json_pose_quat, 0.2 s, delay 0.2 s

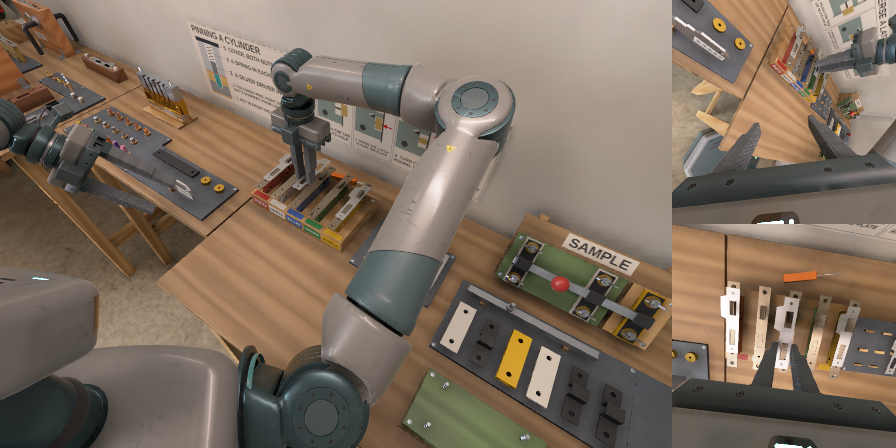R 597 -227 962, -1 0 -100, -65 -76 1, 23. L 485 70 1043, 1 -70 -71, 0 -71 70, 88. Base. Camera -21 -252 1537, 62 -5 -78, -9 -100 -1
{"right": {"position": [0.597, -0.227, 0.962], "rotation": [0.002, 0.939, -0.344, -0.006], "gripper": 0.023}, "left": {"position": [0.485, 0.070, 1.043], "rotation": [0.381, 0.925, 0.002, 0.004], "gripper": 0.088}, "base": [0.000, 0.000, 0.000]}

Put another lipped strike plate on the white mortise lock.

{"right": {"position": [0.609, -0.217, 0.950], "rotation": [-0.001, 0.939, -0.344, -0.003], "gripper": 0.019}, "left": {"position": [0.484, 0.070, 1.043]}}
